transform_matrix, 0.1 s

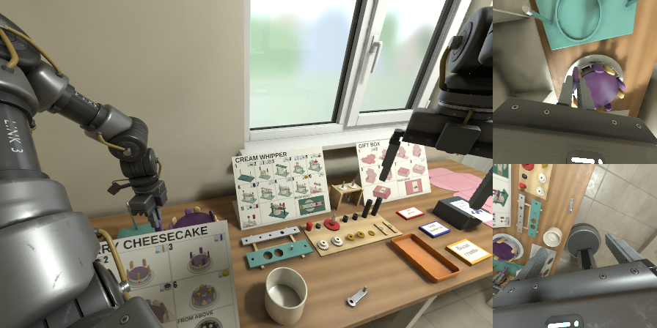R 527 1 1168, 0 0 -100, 0 -100 0, 110. L 286 562 911, 0 0 -100, 82 57 0, 11. Base. Camera 120 59 1358, 67 57 -47, 64 -77 0
right matrix: 1.000 0.000 0.000 0.527 0.000 -1.000 -0.001 0.001 0.000 0.001 -1.000 1.168; gripper: 0.110
left matrix: -0.565 0.825 -0.004 0.286 0.825 0.565 0.004 0.562 0.006 -0.001 -1.000 0.911; gripper: 0.011
base: 0.000 0.000 0.000

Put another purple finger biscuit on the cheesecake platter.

right matrix: 1.000 0.000 0.000 0.527 0.000 -1.000 0.000 0.001 0.000 0.000 -1.000 1.168
left matrix: -0.544 0.839 0.000 0.321 0.839 0.544 0.000 0.523 0.000 0.000 -1.000 0.907; gripper: 0.010
